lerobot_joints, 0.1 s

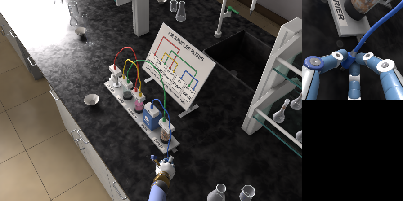R joints 45 76 56 97 -32 -5 32, 698 84 855, 65 55 -52, 72 -66 21, 11, tips 0 -17 149, 8 9 148, -8 9 148. Torso joints 542. Base. Camera 201 -458 2152, 38 53 -76, 81 -58 0
{"j1.pos": 45.3, "j2.pos": 75.7, "j3.pos": 55.8, "j4.pos": 97.5, "j5.pos": -31.7, "j6.pos": -4.7, "j7.pos": 32.0, "grip.pos": 8, "thumb_x.pos": 0.0, "thumb_y.pos": -17.3, "thumb_z.pos": 149.1, "index_x.pos": 7.5, "index_y.pos": 9.0, "index_z.pos": 148.2, "middle_x.pos": -7.6, "middle_y.pos": 9.0, "middle_z.pos": 147.8, "t1.pos": 542.4, "forward.pos": 0.0, "left.pos": 0.0, "turn_left.pos": 0.0}

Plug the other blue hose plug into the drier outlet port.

{"j1.pos": 45.3, "j2.pos": 75.7, "j3.pos": 55.8, "j4.pos": 97.5, "j5.pos": -31.7, "j6.pos": -4.7, "j7.pos": 32.0, "grip.pos": 0, "thumb_x.pos": 0.0, "thumb_y.pos": 7.1, "thumb_z.pos": 135.5, "index_x.pos": 6.0, "index_y.pos": -6.0, "index_z.pos": 144.1, "middle_x.pos": -4.1, "middle_y.pos": -5.6, "middle_z.pos": 143.7, "t1.pos": 542.4, "forward.pos": 0.1, "left.pos": -0.2, "turn_left.pos": 0.0}
